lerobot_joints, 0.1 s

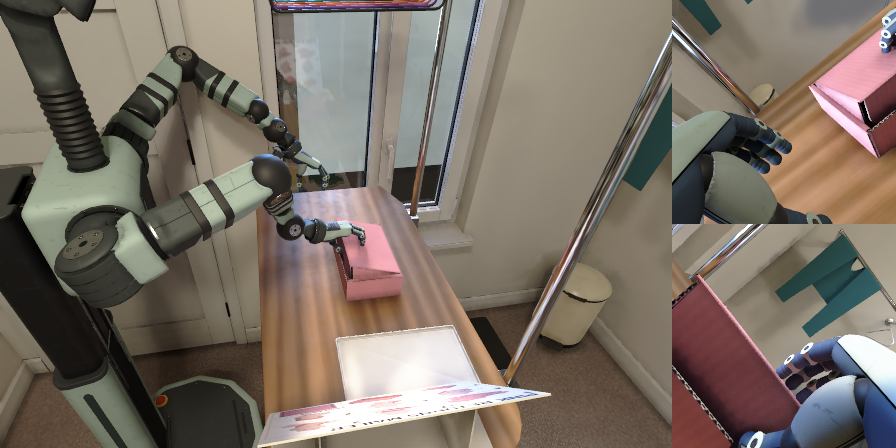R joints 105 -13 42 88 57 46 19, 589 16 956, 46 -2 -89, 89 -2 46, 51, tips 13 9 104, 18 73 105, 3 73 105, -11 68 102. L joints 132 44 25 105 14 -4 -39, 548 226 1027, -5 -26 -96, -98 21 0, 57, tips 13 -4 105, 18 -74 105, 3 -74 105, -10 -75 102. Torso joints 808. Base. Camera 246 -748 1661, 29 74 -60, 93 -36 1
{"right_j1.pos": 104.9, "right_j2.pos": -13.2, "right_j3.pos": 41.9, "right_j4.pos": 87.6, "right_j5.pos": 57.2, "right_j6.pos": 46.1, "right_j7.pos": 19.1, "right_grip.pos": 63, "right_thumb_x.pos": 12.9, "right_thumb_y.pos": 9.1, "right_thumb_z.pos": 104.2, "right_index_x.pos": 17.5, "right_index_y.pos": 72.7, "right_index_z.pos": 105.2, "right_middle_x.pos": 3.5, "right_middle_y.pos": 72.6, "right_middle_z.pos": 104.9, "right_ring_x.pos": -11.0, "right_ring_y.pos": 68.1, "right_ring_z.pos": 102.0, "left_j1.pos": 132.1, "left_j2.pos": 44.5, "left_j3.pos": 24.7, "left_j4.pos": 104.6, "left_j5.pos": 13.9, "left_j6.pos": -4.1, "left_j7.pos": -38.8, "left_grip.pos": 71, "left_thumb_x.pos": 12.8, "left_thumb_y.pos": -4.3, "left_thumb_z.pos": 104.5, "left_index_x.pos": 17.9, "left_index_y.pos": -73.9, "left_index_z.pos": 105.1, "left_middle_x.pos": 3.1, "left_middle_y.pos": -74.3, "left_middle_z.pos": 105.3, "left_ring_x.pos": -10.5, "left_ring_y.pos": -74.9, "left_ring_z.pos": 102.3, "t1.pos": 807.8, "forward.pos": 0.0, "left.pos": 0.0, "turn_left.pos": 0.0}

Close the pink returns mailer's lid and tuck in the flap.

{"right_j1.pos": 106.1, "right_j2.pos": -12.1, "right_j3.pos": 42.4, "right_j4.pos": 89.0, "right_j5.pos": 55.1, "right_j6.pos": 44.2, "right_j7.pos": 17.8, "right_grip.pos": 46, "right_thumb_x.pos": 12.9, "right_thumb_y.pos": 11.1, "right_thumb_z.pos": 104.2, "right_index_x.pos": 17.0, "right_index_y.pos": 71.2, "right_index_z.pos": 105.2, "right_middle_x.pos": 3.0, "right_middle_y.pos": 71.6, "right_middle_z.pos": 104.9, "right_ring_x.pos": -10.7, "right_ring_y.pos": 67.5, "right_ring_z.pos": 101.6, "left_j1.pos": 132.1, "left_j2.pos": 44.5, "left_j3.pos": 24.7, "left_j4.pos": 104.6, "left_j5.pos": 13.9, "left_j6.pos": -4.1, "left_j7.pos": -38.8, "left_grip.pos": 71, "left_thumb_x.pos": 12.8, "left_thumb_y.pos": -4.0, "left_thumb_z.pos": 104.5, "left_index_x.pos": 17.9, "left_index_y.pos": -74.1, "left_index_z.pos": 105.1, "left_middle_x.pos": 3.0, "left_middle_y.pos": -74.4, "left_middle_z.pos": 105.3, "left_ring_x.pos": -10.4, "left_ring_y.pos": -75.0, "left_ring_z.pos": 102.3, "t1.pos": 807.8, "forward.pos": 0.1, "left.pos": 0.0, "turn_left.pos": 0.0}
